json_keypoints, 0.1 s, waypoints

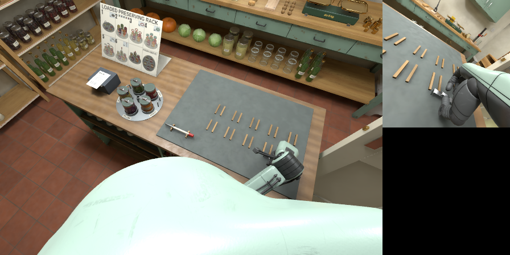R 255 -450 33, 1 -1 -100, 51 -86 1, 7, tips 22 38 128, 24 75 130, 7 52 89, -13 48 79. Head -17 60. Camera 94 -19 796, 48 -14 -87, -29 -96 0
{"arm": {"points": [253.8, -448.2, 153.2, 247.8, -438.1, 33.0, 261.5, -461.2, 33.4], "thumb": [22.3, 37.8, 128.2], "index": [23.9, 75.3, 130.3], "middle": [7.4, 52.3, 89.3], "ring": [-13.3, 48.5, 78.9]}, "head": [-0.289, 1.050]}

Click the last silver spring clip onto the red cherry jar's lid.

{"arm": {"points": [253.0, -447.5, 150.5, 246.8, -437.1, 30.3, 261.1, -461.1, 30.7], "thumb": [22.3, 38.2, 127.8], "index": [23.8, 73.7, 129.8], "middle": [7.7, 52.4, 88.5], "ring": [-13.3, 48.5, 79.7]}, "head": [-0.281, 1.050]}
